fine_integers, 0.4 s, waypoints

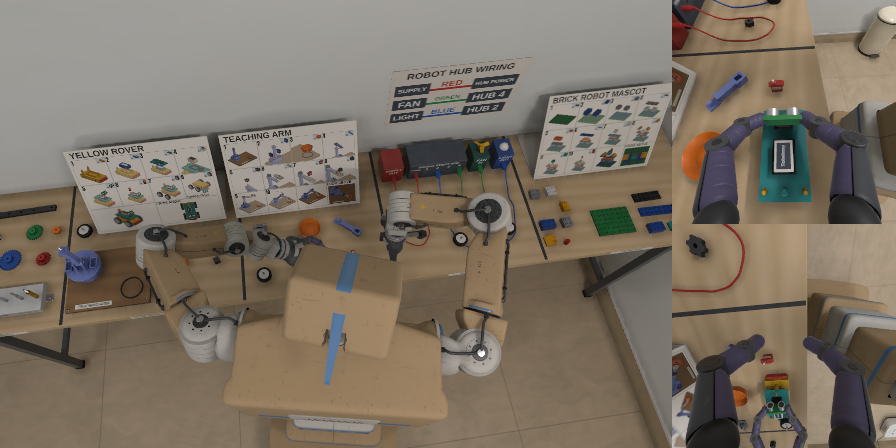R 362 -138 125, 0 -1 -100, -100 -7 0, 45, tips 0 -31 146, 0 31 146. L 355 64 81, 16 -74 -65, -98 -20 -2, 37, tips 0 25 145, 0 -28 146. Base. Camera -168 -1 1437, 42 2 -91, 6 -100 1
36178,-13763,12536,22913,-21334,86,4504,0,-3109,14603,0,3056,14649,35459,6414,8091,19052,-15651,8863,3651,0,2516,14477,0,-2795,14555,0,0,0

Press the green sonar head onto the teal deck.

36204,-13773,12523,22914,-21327,89,4515,0,-3107,14608,0,3081,14685,35474,6351,7204,19121,-15673,8778,2202,0,-983,12877,0,2325,11537,6,-8,-1
